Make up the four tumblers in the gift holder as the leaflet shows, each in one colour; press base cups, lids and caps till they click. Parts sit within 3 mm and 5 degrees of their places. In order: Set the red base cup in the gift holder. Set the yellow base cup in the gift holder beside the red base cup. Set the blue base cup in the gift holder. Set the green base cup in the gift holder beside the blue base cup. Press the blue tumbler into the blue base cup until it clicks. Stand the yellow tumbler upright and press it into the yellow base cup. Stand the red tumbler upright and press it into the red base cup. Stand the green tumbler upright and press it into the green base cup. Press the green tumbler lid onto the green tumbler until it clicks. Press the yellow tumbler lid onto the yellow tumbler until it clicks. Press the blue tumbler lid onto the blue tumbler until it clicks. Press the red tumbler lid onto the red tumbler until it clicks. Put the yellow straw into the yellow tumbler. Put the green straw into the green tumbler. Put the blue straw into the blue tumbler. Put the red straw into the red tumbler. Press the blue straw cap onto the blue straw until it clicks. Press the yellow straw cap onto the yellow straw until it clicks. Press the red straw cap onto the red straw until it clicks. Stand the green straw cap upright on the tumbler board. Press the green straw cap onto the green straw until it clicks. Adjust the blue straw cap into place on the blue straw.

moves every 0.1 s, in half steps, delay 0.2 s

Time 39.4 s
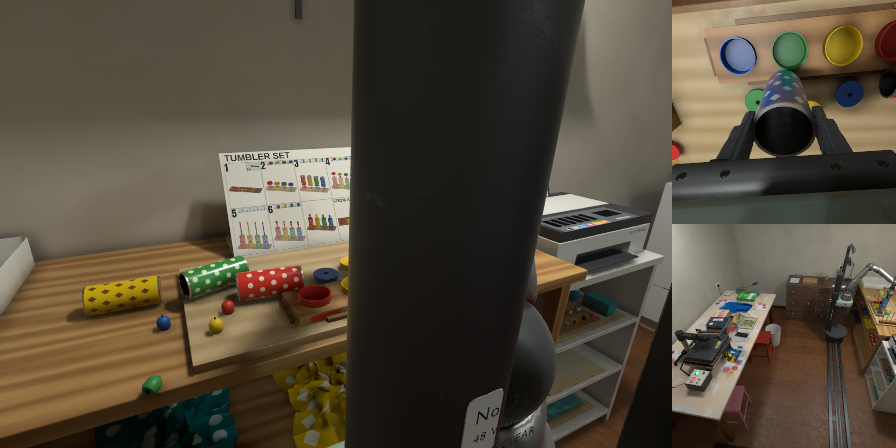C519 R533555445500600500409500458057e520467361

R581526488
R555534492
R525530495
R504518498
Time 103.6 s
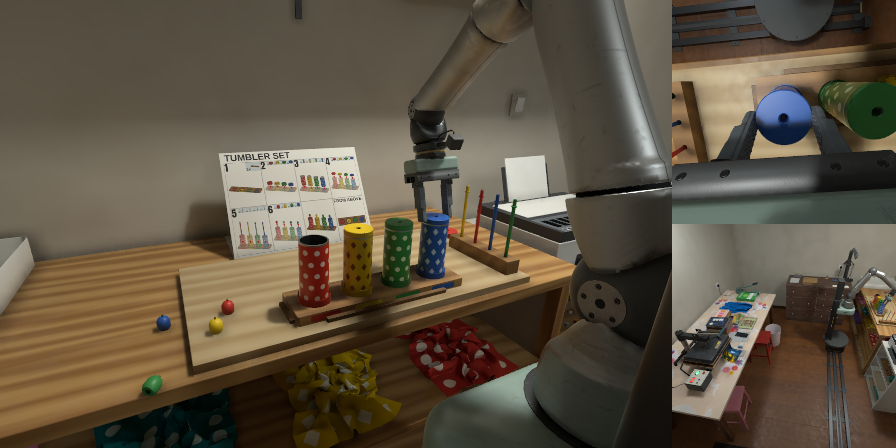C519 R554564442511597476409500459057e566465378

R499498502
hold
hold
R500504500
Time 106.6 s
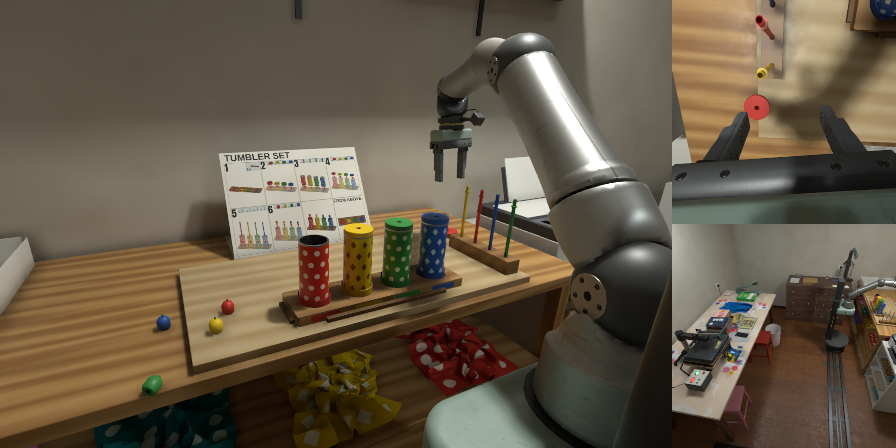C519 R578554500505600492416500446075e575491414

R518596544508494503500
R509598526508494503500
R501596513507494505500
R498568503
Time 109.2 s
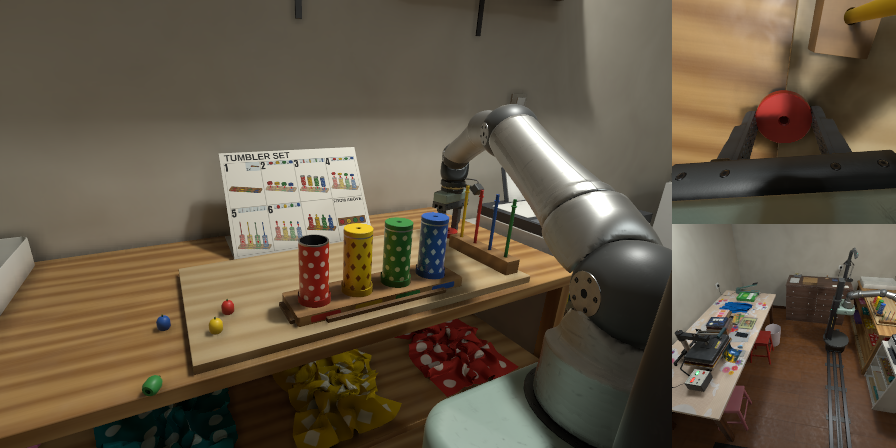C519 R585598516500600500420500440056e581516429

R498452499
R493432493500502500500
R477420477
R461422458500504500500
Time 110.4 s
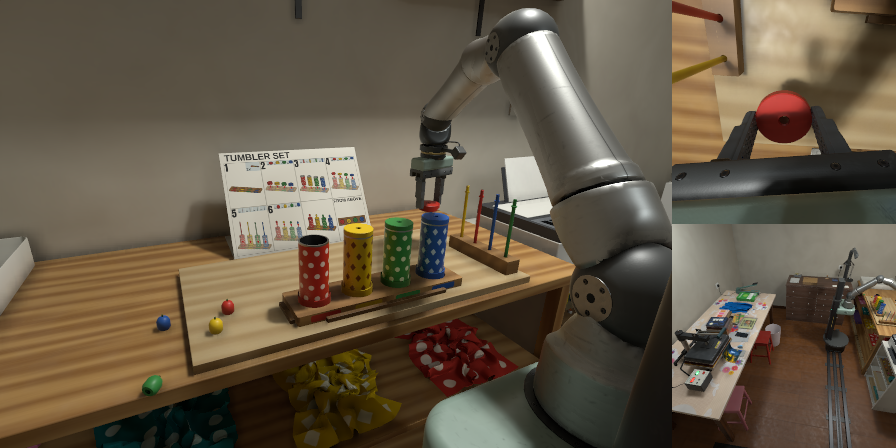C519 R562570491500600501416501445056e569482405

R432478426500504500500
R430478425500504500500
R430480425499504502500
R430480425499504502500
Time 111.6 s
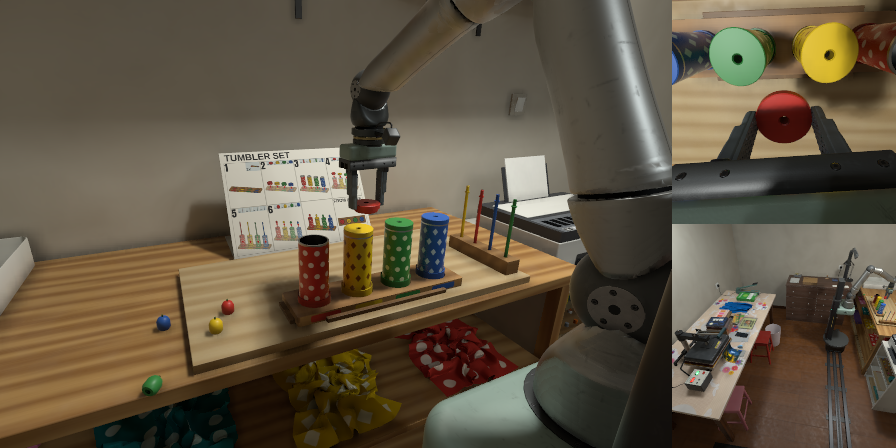C519 R514555439500600501411500454056e559462369

R430482425
R430486425500504500500
R437504432
R448522445499502502500
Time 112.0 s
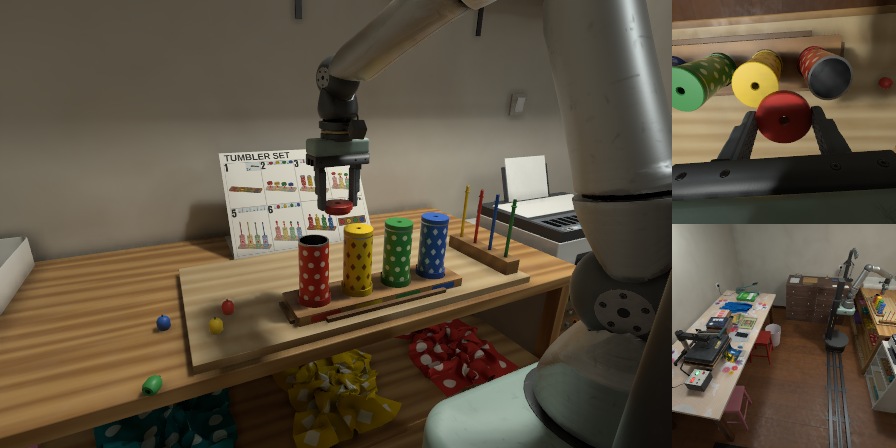C519 R499551422501600500410501456056e558461362

R473528469499502502500
R491524489
R500514500
hold
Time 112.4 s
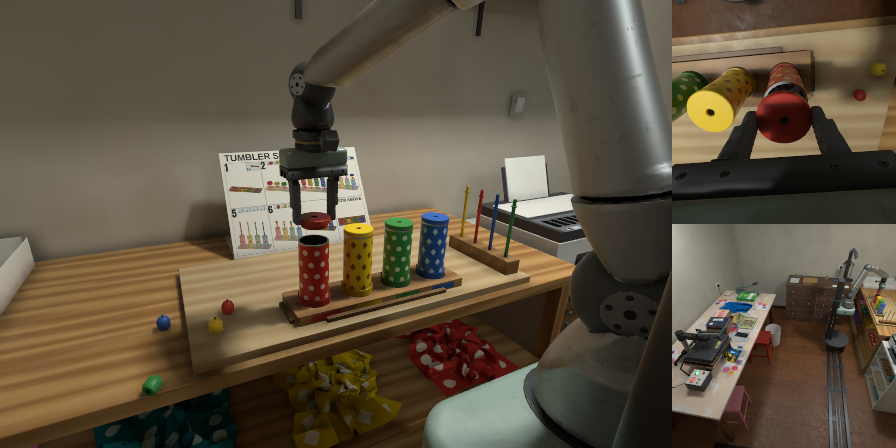C519 R490555412500600500409500458056e555461360

hold
R500500500
R500502500
R497510501
R496518502
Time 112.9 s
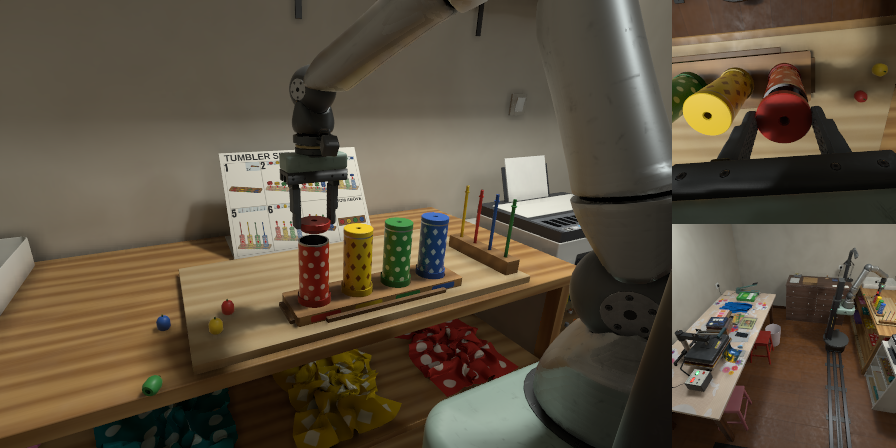C519 R490557412500600500409500458056e555461361

R497522501
R500520500
R500516500
R500512500
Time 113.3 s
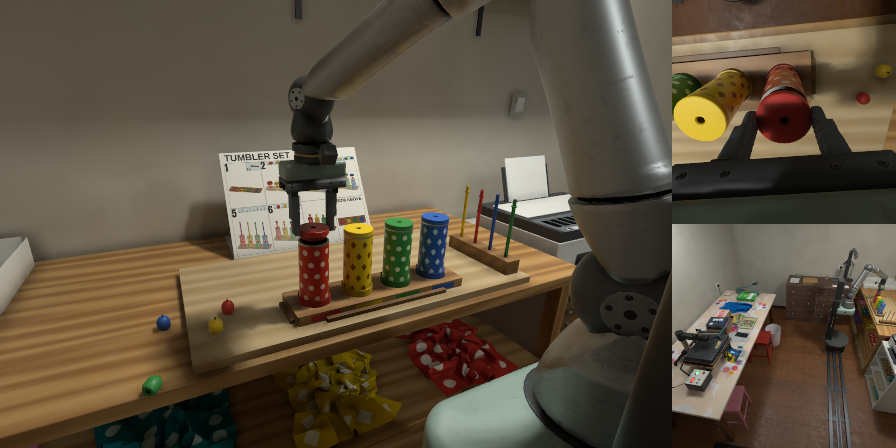C519 R489561412500600500409500458056e553462362

R500506500
R500502500
hold
hold
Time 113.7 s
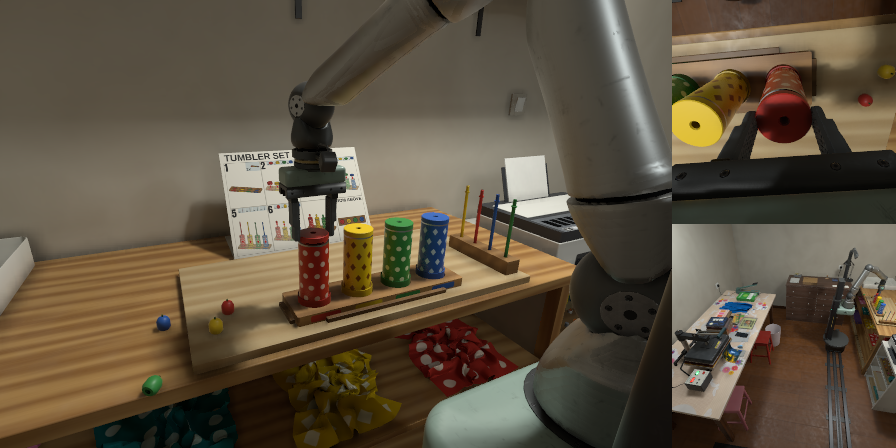C519 R489563412500600500409500458056e552462363

R500510500
R500518500
R500520500
R500526500
R500528500
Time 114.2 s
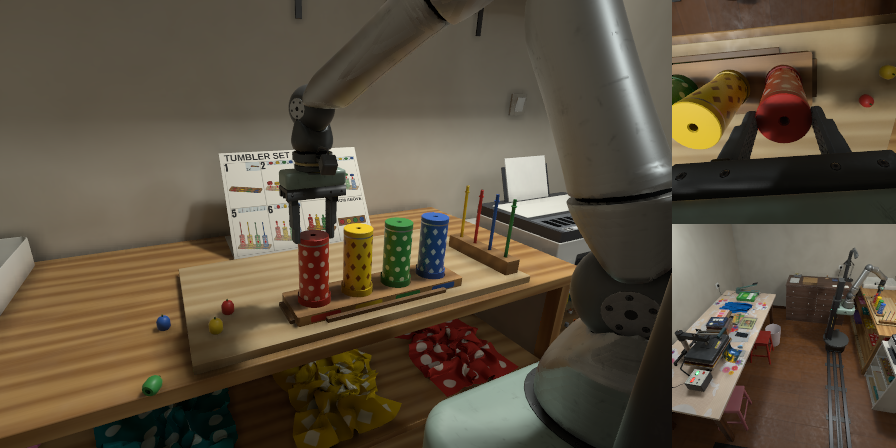C519 R489564412500600501409500458056e552463363

hold
R500518500
R500508500
R501498498
R501490498
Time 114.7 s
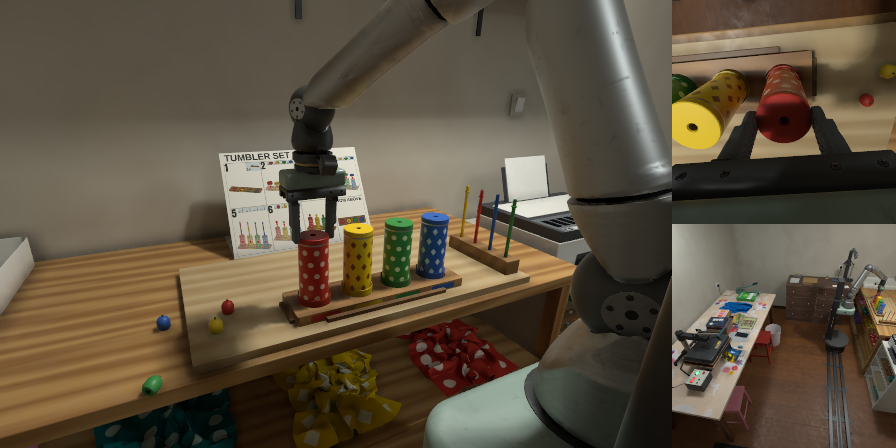C519 R489564413500600501409500458056e552463363

hold
R500494500
hold
hold
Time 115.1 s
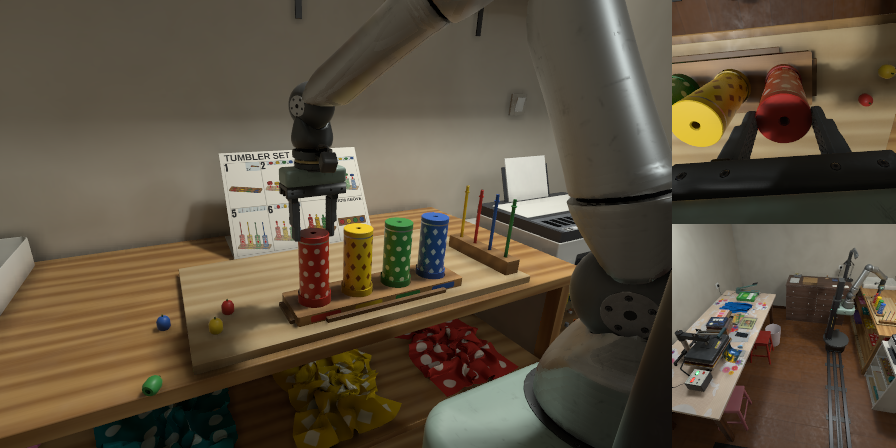C519 R489563412500600501409500458056e552462362

hold
R500504500
R500510500
R500508500
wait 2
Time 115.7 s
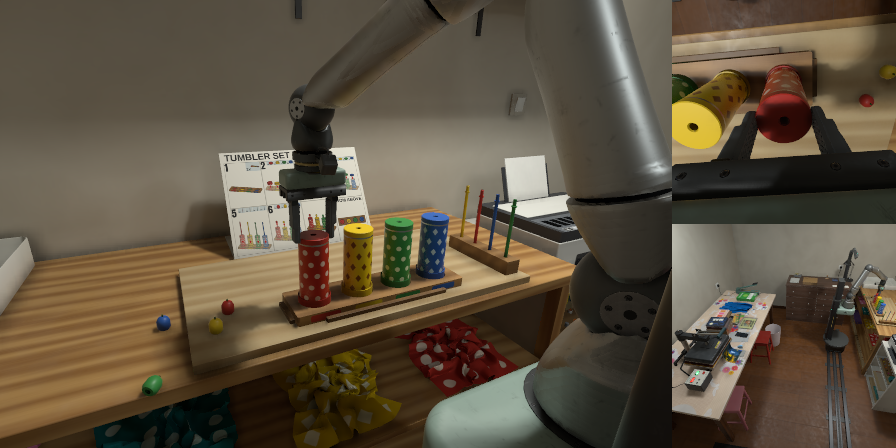C519 R489564413500600500409500458056e552463363

R500502500500500500519
hold
hold
hold
R500494500
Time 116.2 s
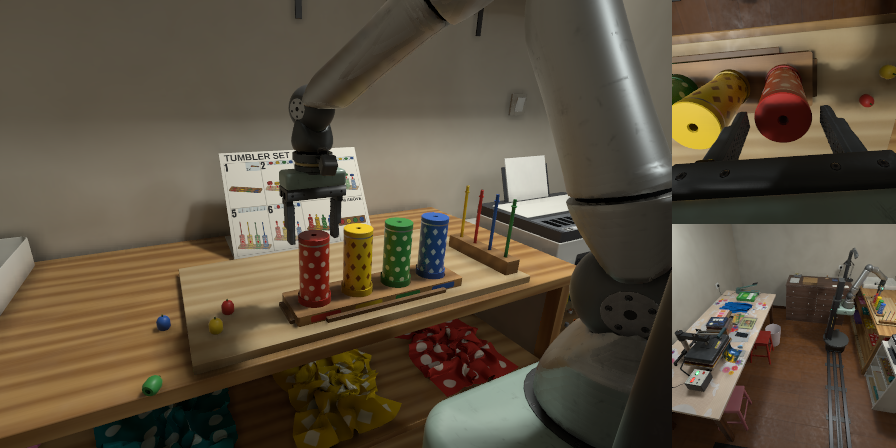C519 R489564413500600501409500458075e552463363

R500482500
R514466512
R537450531
R562452548
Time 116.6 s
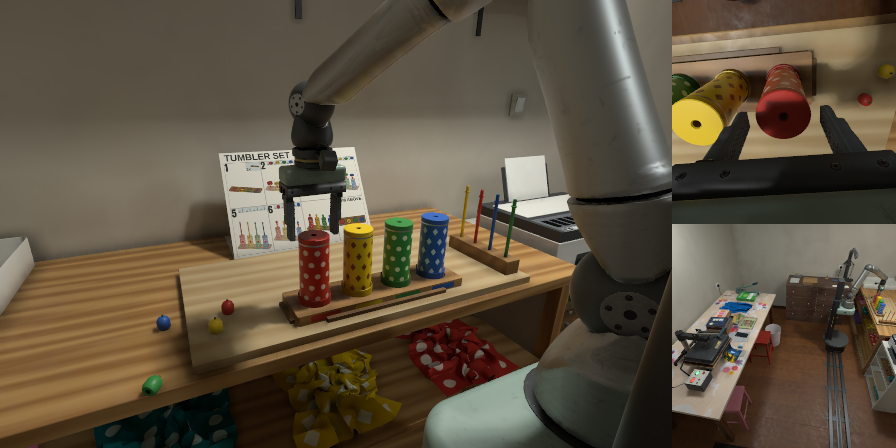C519 R489561413500600501409500458075e552462362

R576466560
R581480566
R583486567
R583490567
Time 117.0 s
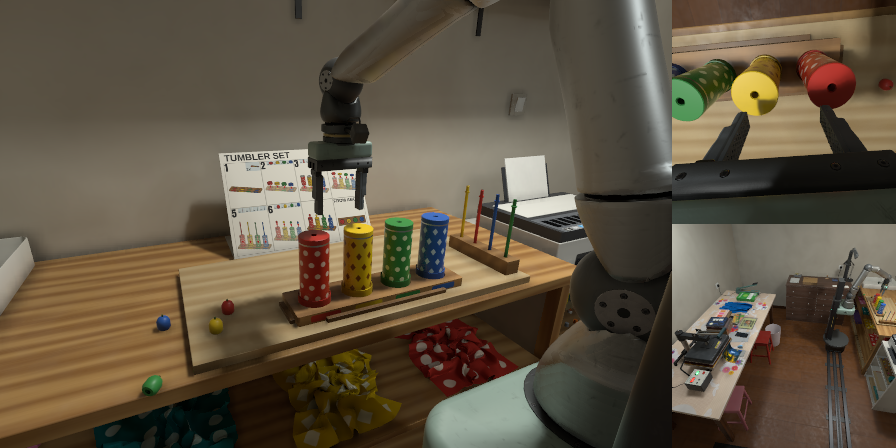C519 R504552424500600500409500458075e559460361

R584490568
R584490568
R583490567
R584490568
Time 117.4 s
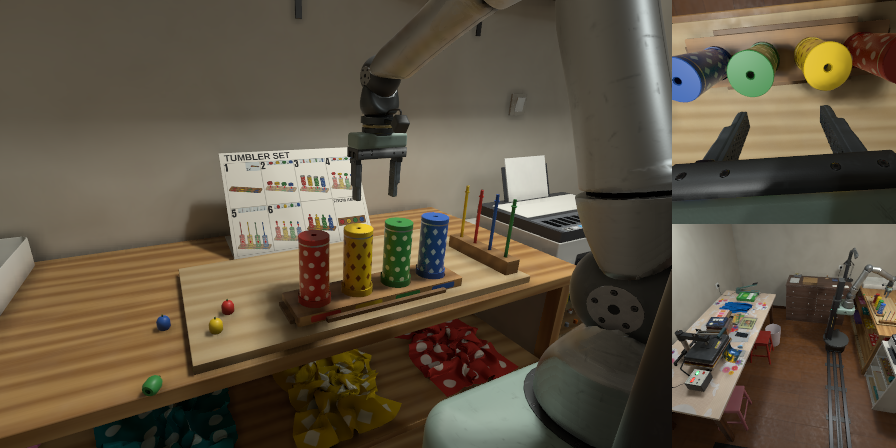C519 R522550439500600500409500458075e564460364

R583490567
R583490567
R583490567
R585490566
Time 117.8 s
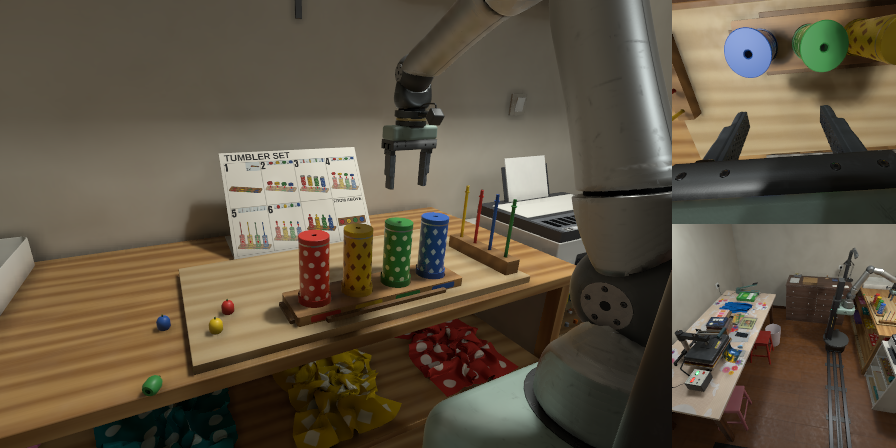C519 R541547454500600500409500458075e566461370

R583490567
R583490567
R584492568
R584492568
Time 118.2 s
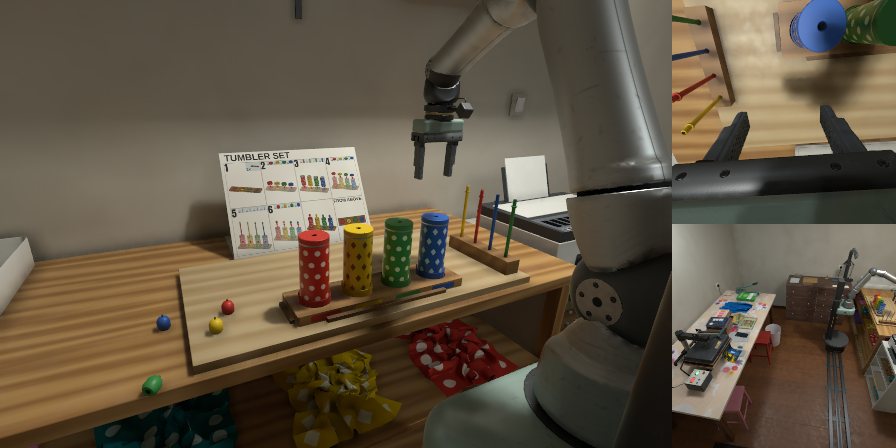C519 R560545469500600500409500458075e569465380

R583494567
R578504564
R571522556
R550534540
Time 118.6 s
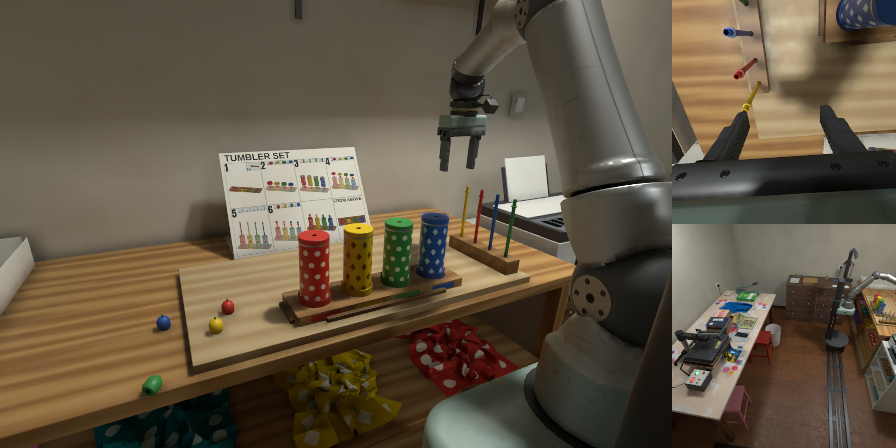C519 R578544483500600500409500458075e573471392

R522532518
R502522504
hold
hold
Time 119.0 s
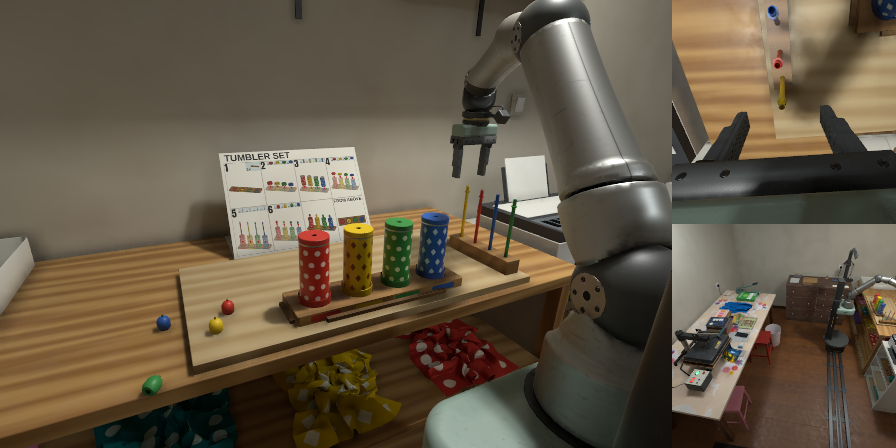C519 R587549490500600500409500458075e577478401

hold
R503520499498502499460
R506540502498502499460
R505544503498500499460
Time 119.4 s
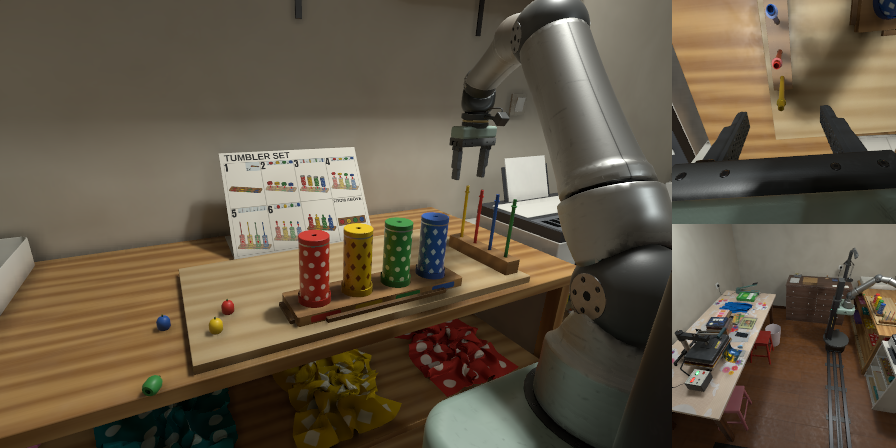C519 R587551490500600500409500458075e577478401

R502534501500500500483
R500518500
R498506499
hold
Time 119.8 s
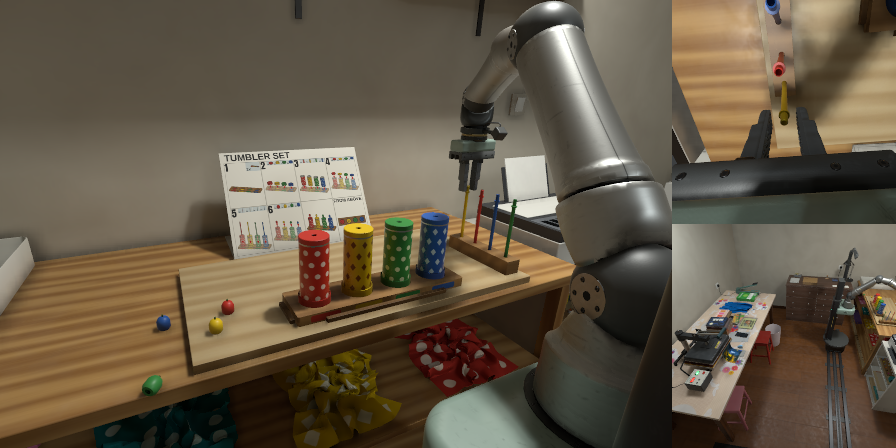C519 R588559491500600499409500459025e577480404

R500500500
R500500500500500500482
hold
R500502500
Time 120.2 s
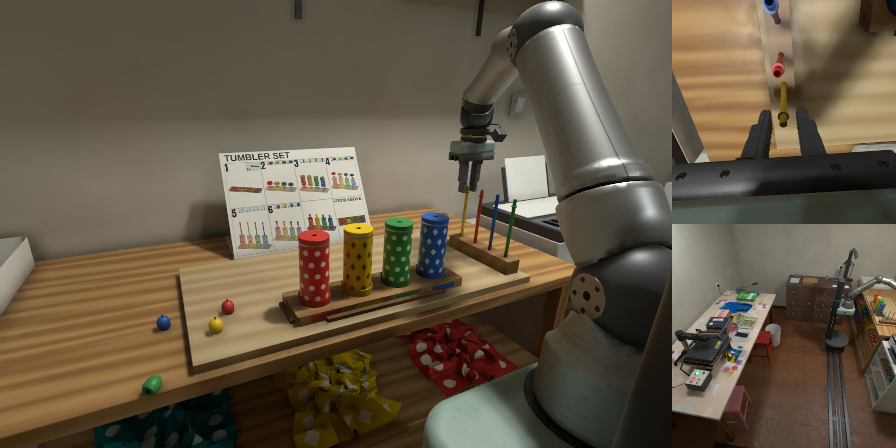C519 R587560491500600500409500459012e577480404

hold
R500498500
R500488500
R500476500
R500460500
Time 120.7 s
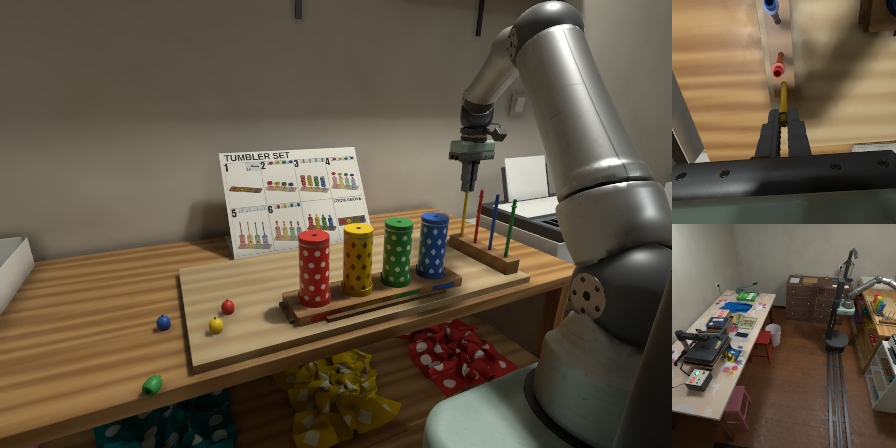C519 R587559491500600500409500459007e577480404

R498446499
R486432485
R467426470
R449432455
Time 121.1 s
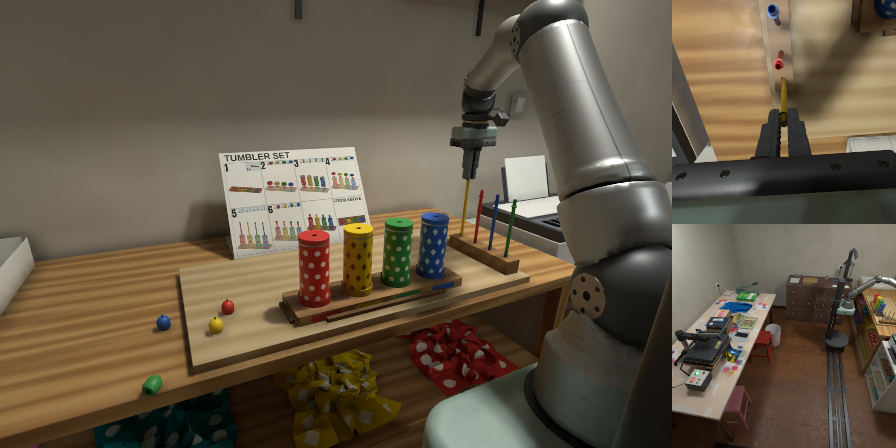C519 R587551491500600500409500459007e577478402

R435444443
R430452437
R426454434
R426458434
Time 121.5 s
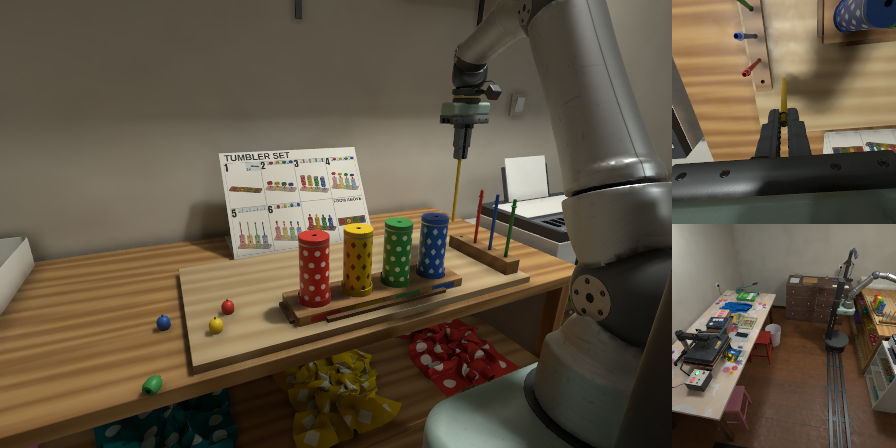C519 R575535479500600500409500459007e574471391

R426458434
R426458434
R426458434
R426458434
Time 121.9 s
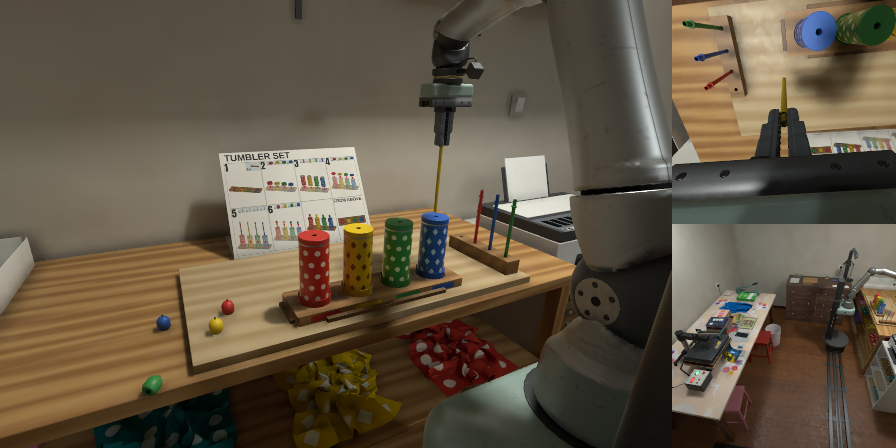C519 R558525465500600500409500459007e571463377

R426458434
R426458434
R426458434
R426458434
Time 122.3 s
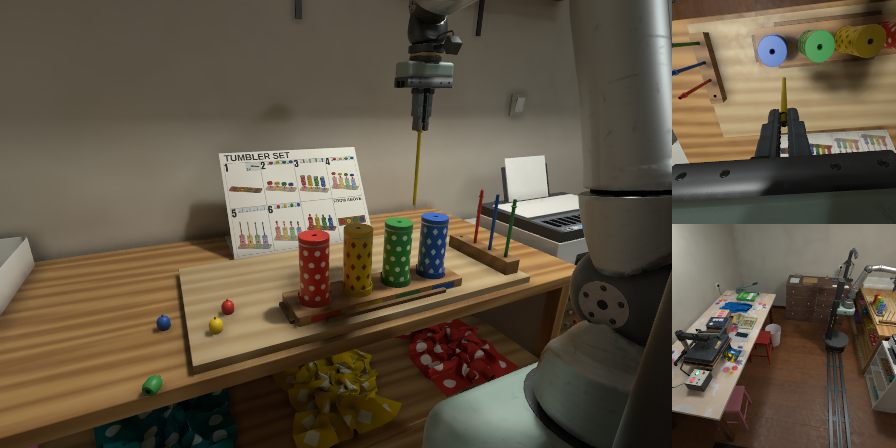C519 R544517452500600500409500459007e570459365

R426458434
R425458433
R426464434
R431484438
